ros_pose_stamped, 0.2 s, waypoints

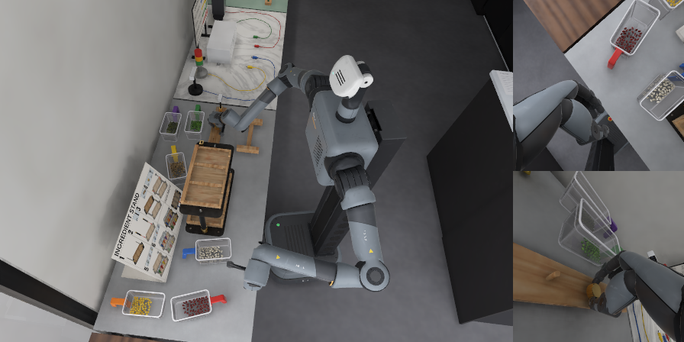R 494 -488 32, -12 -28 -95, 80 -60 8, 11, tips 15 26 123, 25 63 125, 6 44 68, -13 40 60. L 404 369 210, -15 -74 -65, -14 -64 76, 23, tips 16 -27 124, 25 -67 124, 6 -67 125, -13 -40 67. Base. Camera 488 742 1462, -10 -54 -84, -99 12 5
right_pose: {position: {x: 0.4941, y: -0.4877, z: 0.0319}, orientation: {x: 0.887, y: 0.435, z: -0.115, w: 0.103}}
right_gripper: {position: 0.0109}
right_thumb: {thumb_x: 0.0151, thumb_y: 0.0261, thumb_z: 0.1231}
right_index: {index_x: 0.0249, index_y: 0.0628, index_z: 0.1250}
right_middle: {middle_x: 0.0056, middle_y: 0.0443, middle_z: 0.0679}
right_ring: {ring_x: -0.0132, ring_y: 0.0403, ring_z: 0.0602}
left_pose: {position: {x: 0.4036, y: 0.3694, z: 0.2105}, orientation: {x: 0.903, y: -0.095, z: -0.038, w: 0.416}}
left_gripper: {position: 0.0234}
left_thumb: {thumb_x: 0.0165, thumb_y: -0.0268, thumb_z: 0.1236}
left_index: {index_x: 0.0253, index_y: -0.0665, index_z: 0.1243}
left_middle: {middle_x: 0.0056, middle_y: -0.0667, middle_z: 0.1248}
left_ring: {ring_x: -0.0131, ring_y: -0.0401, ring_z: 0.0665}
base: {forward: 0.0000, left: 0.0000, turn_left: 0.000}

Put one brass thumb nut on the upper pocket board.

right_pose: {position: {x: 0.4942, y: -0.4877, z: 0.0353}, orientation: {x: 0.887, y: 0.435, z: -0.115, w: 0.103}}
right_gripper: {position: 0.0000}
right_thumb: {thumb_x: 0.0192, thumb_y: 0.0402, thumb_z: 0.1201}
right_index: {index_x: 0.0240, index_y: 0.0490, index_z: 0.1205}
right_middle: {middle_x: 0.0056, middle_y: 0.0443, middle_z: 0.0663}
right_ring: {ring_x: -0.0132, ring_y: 0.0412, ring_z: 0.0578}
left_pose: {position: {x: 0.4035, y: 0.3695, z: 0.2104}, orientation: {x: 0.903, y: -0.095, z: -0.038, w: 0.416}}
left_thumb: {thumb_x: 0.0164, thumb_y: -0.0265, thumb_z: 0.1235}
left_index: {index_x: 0.0250, index_y: -0.0665, index_z: 0.1243}
left_middle: {middle_x: 0.0056, middle_y: -0.0667, middle_z: 0.1249}
left_ring: {ring_x: -0.0132, ring_y: -0.0400, ring_z: 0.0665}
